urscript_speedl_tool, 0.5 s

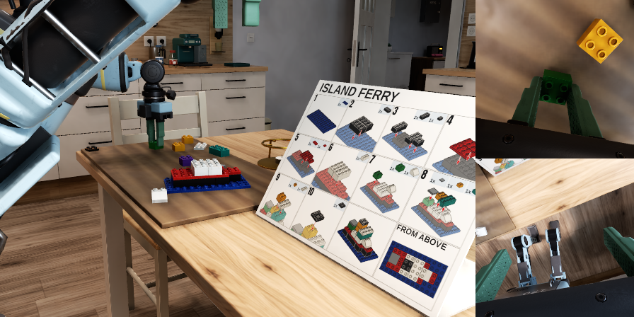R -5 -30 665, 0 100 0, 35 0 -94, 110. L -247 296 1373, 0 100 0, 74 0 -67, 30. Base. Camera 341, 0 25 97, 100 0 0

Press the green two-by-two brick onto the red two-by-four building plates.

speedl(in_tool([0.000, 0.000, 0.000, 0.00, 0.00, 0.00]), a=5) # right
rq_move(0) # right
speedl(in_tool([-0.121, 0.216, -0.047, 0.00, 0.00, 0.38]), a=5) # left
rq_move(210) # left
set_base([0.000, 0.000, 0.000])
